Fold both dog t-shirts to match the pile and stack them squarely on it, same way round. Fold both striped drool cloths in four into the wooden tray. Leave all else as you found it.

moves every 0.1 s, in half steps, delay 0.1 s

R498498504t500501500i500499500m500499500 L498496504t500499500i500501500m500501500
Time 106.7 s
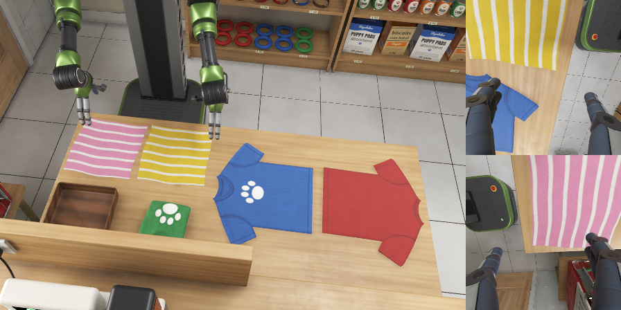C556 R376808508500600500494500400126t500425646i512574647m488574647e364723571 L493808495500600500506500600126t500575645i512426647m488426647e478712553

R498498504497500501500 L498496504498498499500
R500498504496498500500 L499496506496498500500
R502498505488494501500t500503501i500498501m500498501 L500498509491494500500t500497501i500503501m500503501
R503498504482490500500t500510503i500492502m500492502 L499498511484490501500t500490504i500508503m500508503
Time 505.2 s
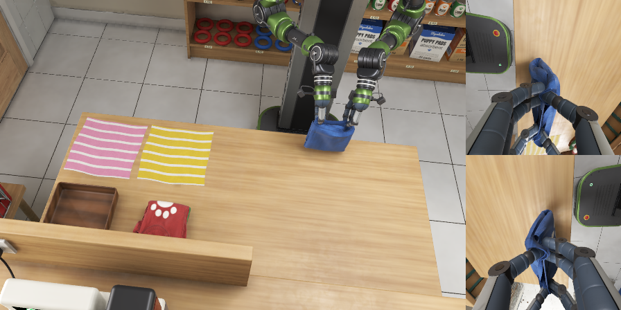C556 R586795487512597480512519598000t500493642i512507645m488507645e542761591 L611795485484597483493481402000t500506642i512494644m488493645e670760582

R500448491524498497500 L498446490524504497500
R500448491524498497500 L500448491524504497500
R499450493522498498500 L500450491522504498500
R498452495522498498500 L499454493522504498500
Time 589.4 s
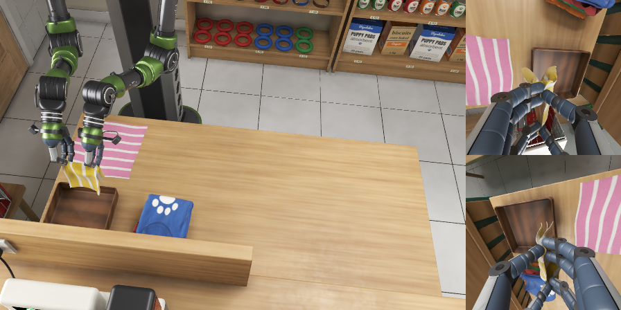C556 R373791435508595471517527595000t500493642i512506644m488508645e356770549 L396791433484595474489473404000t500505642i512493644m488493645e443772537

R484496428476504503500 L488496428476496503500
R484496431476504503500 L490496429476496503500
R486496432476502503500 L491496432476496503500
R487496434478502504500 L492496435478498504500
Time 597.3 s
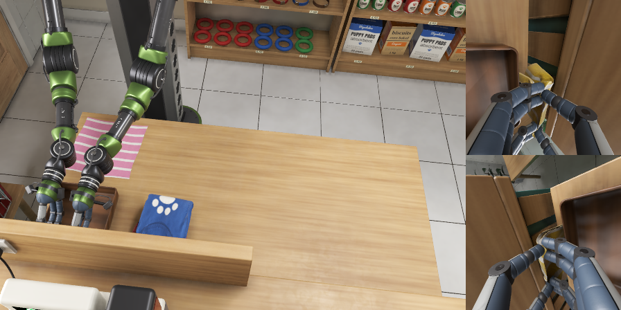C556 R367810386495569428522571567000t500493642i512506644m488507645e360763522 L389811382477569431495429430000t500505642i512493644m488493645e435767512

R500512530499496502500 L507512533
R500514530 L507512533
R499512529 L507512531
R499512527500498500500 L507512531500498500500
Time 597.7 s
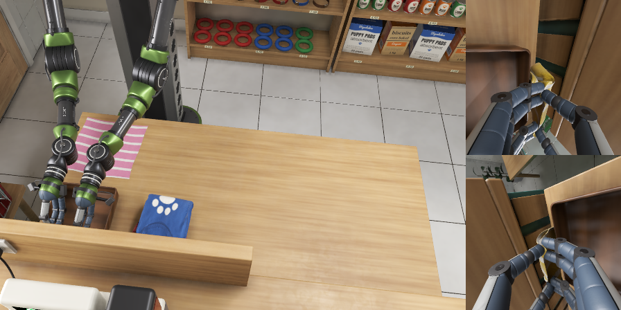C556 R367813390496569428520571567000t500493642i512506644m488507645e359767526 L389813387478569431496429430000t500505642i512493644m488493645e436771516

R499510527 L506510528
R499510527 L507510531500496500500
R499510529500498500500 L507510531
R499510529500498500500 L507510531
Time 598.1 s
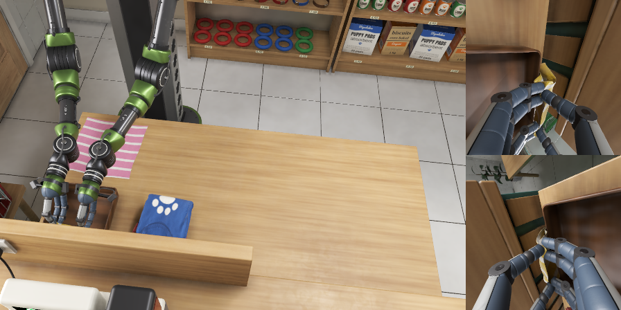C556 R368815394497569428520571567000t500493642i512506644m488507645e358770530 L390816391479569431497429430000t500505642i512493644m488493645e437774520

R500510530 L507510531
R500510530 L507510531501496498500
R500510530502498501500 L507510531
R500510530 L507510531
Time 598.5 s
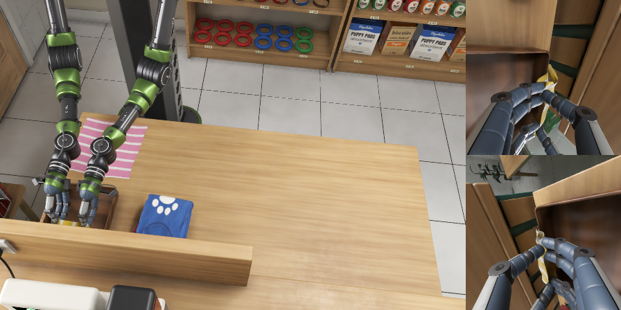C556 R368817398498569428519571568000t500493642i512506644m488507645e358773534 L390817395480569431497429430000t500505642i512493644m488493645e438776524

R499510527503498499500 L507510531
R499510527 L507510531
R500508525 L506508528502498501500
R500506525 L505508525
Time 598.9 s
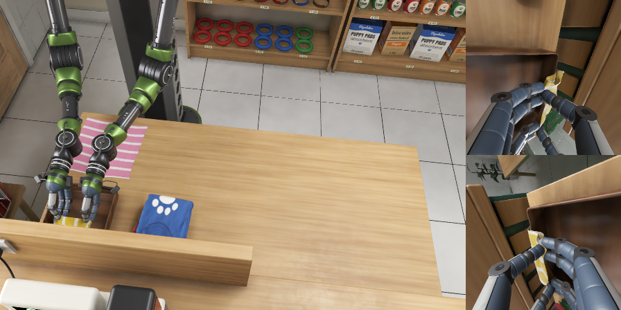C556 R368819402499570429518570569000t500493642i512506644m488507645e357775538 L391819399481570431498429429000t500505642i512493644m488493645e439778528

R499508524503500499500 L506506523503500499500
R500506522 L506506523503500499500
R500506522504500500500 L507506522505500498500
R500506522505500498500 L505506521505500498500
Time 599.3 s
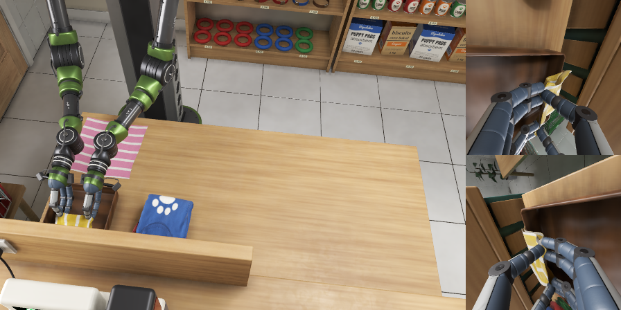C556 R369821405499571429519570569000t500493642i512506644m488507645e357777541 L391821403481570432498430429000t500505642i512493644m488493645e440780531

R500506522507500499500 L505506521507500499500
R499504520507498499500 L505506521507500499500
R499506520507498499500 L505506521507500499500
R499504520507498499500 L506506519508500497500
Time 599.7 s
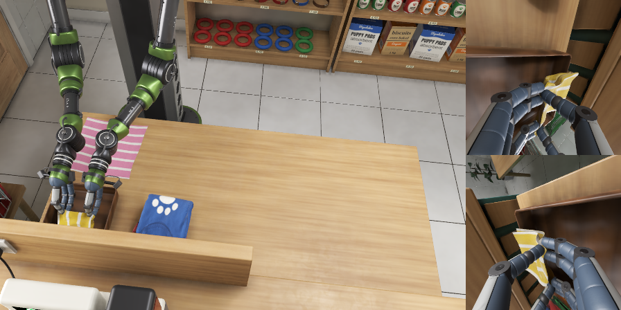C556 R369822408500573432519567572000t500493642i512506644m488507645e357779543 L391822406481573434497433426000t500505642i512493644m488493645e441781533

R499506520510500498500 L504506518510502498500
R500504518510500498500 L505504516510502498500
R499504515510500498500 L505504516510502498500
R499504515510500498500 L505504516510500498500
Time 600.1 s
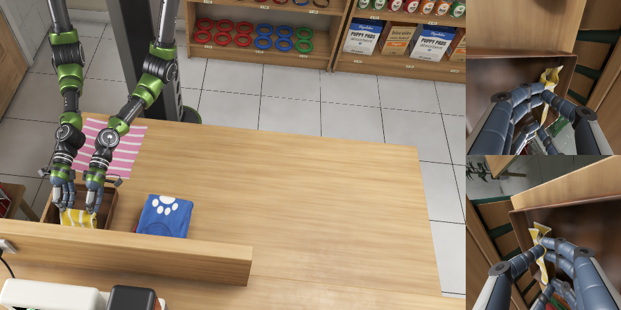C556 R369823411501576435518564575000t500493642i512506644m488507645e356779545 L392823408481576438496436423000t500505642i512493644m488493645e441781534

R499504515510500498500 L504504514510500498500
R499504515510498498500 L504504514510500498500
R497504514510498498500 L505504512510500498500
R498506512512498499500 L505506512513500498500
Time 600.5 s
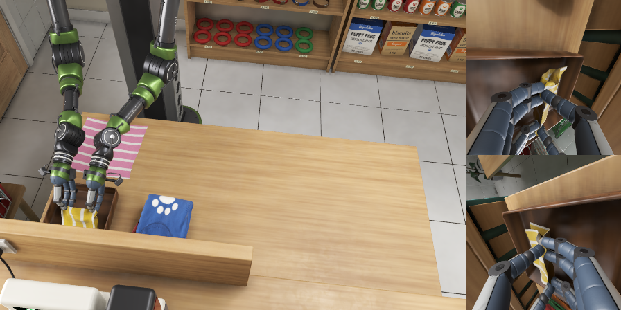C556 R370824413502579439519560578000t500493642i512506644m488507645e356780545 L392824411481579442495440420000t500505642i512493644m488493645e441782535

R498506512514500499500 L505506512513500498500
R498506512514500499500 L505504512514502499500
R498504512514498499500 L505504512515502497500
R498504512515498497500 L503504511515502497500
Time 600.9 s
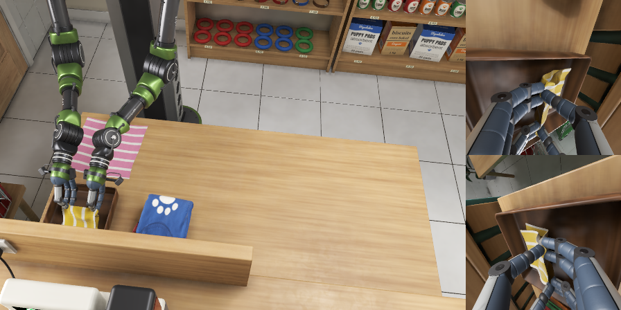C556 R370825414503583444519555582000t500493642i512506644m488507645e356780545 L392826412482583447494445416000t500505642i512493644m488493645e441782534

R499504511517498498500 L503504511515502497500
R499504511517498498500 L503504511515502497500
R499504511516498499500 L504504509517502498500
R499504511514498499500 L504504509515502497500
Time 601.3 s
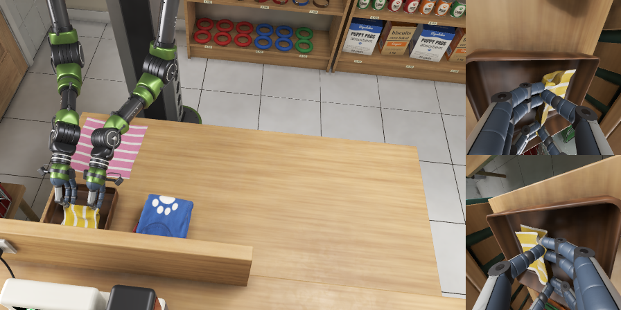C556 R370826416504587451518547586000t500493642i512506644m488507645e356779544 L392827414482587454493452413000t500505642i512493644m488493645e441781533

R500502509514498499500 L503504508514502499500
R498502508513498498500 L503504508513502498500
R499502506510498498500 L503502506510500498500
R497502505507500499500 L503502506507500499500
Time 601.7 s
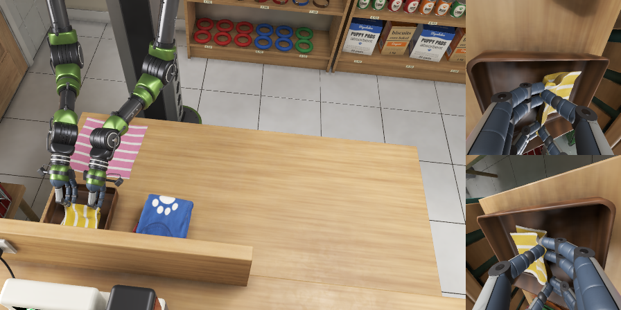C556 R370827417506591458518541590000t500493642i512506644m488507645e356778542 L392828415483590461491459409000t500505642i512493644m488493645e441780531

R498500504505500498500 L503500504505500498500
hold
hold
hold
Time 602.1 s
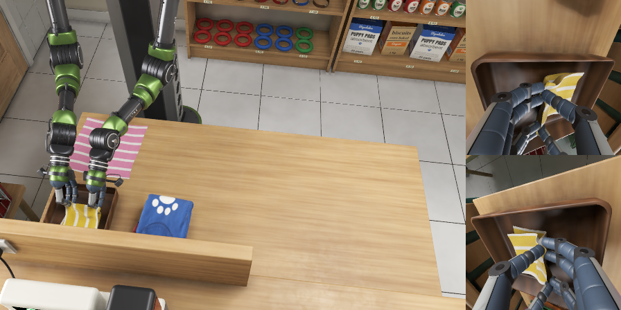C556 R370828418506592461518537591000t500493642i512506644m488507645e356778541 L393828416483592464491462408000t500505642i512493644m488493645e440780530

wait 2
R497496501499500502500 L504496502497500501500
R497494501496500503500 L502496501
R497492501492502503500 L502494501493498501500
R498490499487502502500 L503490499488498501500
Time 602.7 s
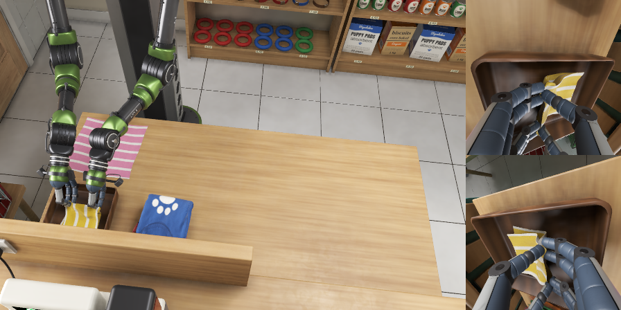C556 R370828418506592461517537591000t500493642i512506644m488507645e356778541 L393828416483592464491462408000t500505642i512493644m488493645e440780531

R496486498483502502500 L501488498485498503500
R497484496481502501500 L502486496480498503500
R496484495480504503500 L503484495480496503500
R497482494478504504500 L503482495478496504500
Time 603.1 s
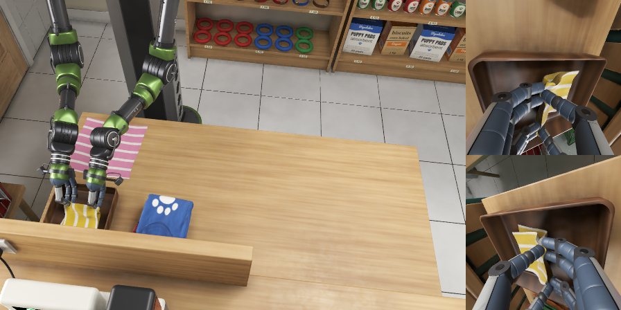C556 R370826417505589454518544588000t500493642i512506644m488507645e356779544 L392827415482589458492456411000t500505642i512493644m488493645e441781533

R497480492478504504500 L502480492478496504500
R497480494478502504500 L502480492478498504500m500513494
R497480494478502502500 L502480492478498502500
R497480494480502503500 L501480494481498501500
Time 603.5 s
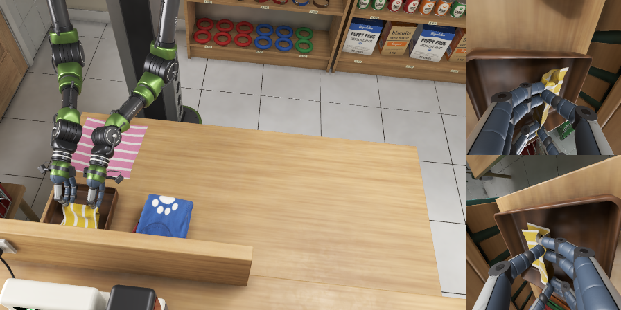C556 R370824416503583445519554582000t500493642i512506644m488507645e356780546 L392824413481583448495446416000t500505642i512493644m488493645e442782535

R497478492483502502500 L501480494483498502500
R497478492485502503500 L500478491483498502500
R497476489485502503500 L501478489486498501500
R497476489485502503500 L501476489486498501500
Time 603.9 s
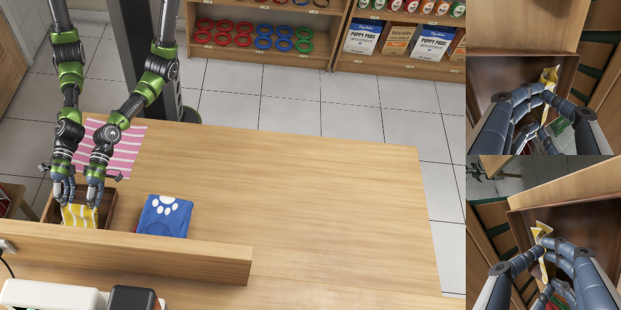C556 R370821414501578437518561577000t500493642i512506644m488507645e356781548 L392821412481578440496438421000t500505642i512493644m488493645e442783537

R495474488486502501500 L501474489486498501500
R495474488486502501500 L502472488486498501500
R496472486487502502500 L500472487487498502500
R496472486490502502500 L501472485490498502500
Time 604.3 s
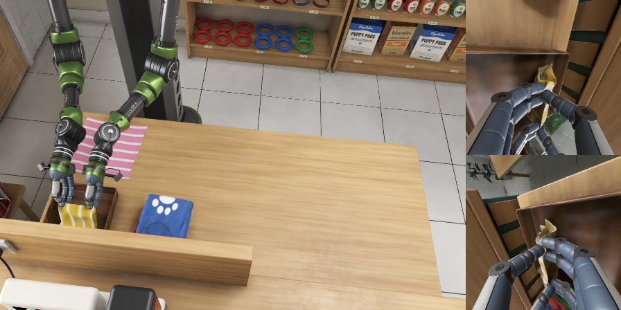C556 R370817412500573432518567572000t500493642i512506644m488507645e356781548 L392817410481573434497433426000t500505642i512493644m488493645e442783537

R495474484492502503500 L501474485493498501500
R495474484 L502476483
R496476482 L500476482496498500500
R496476482 L500478482
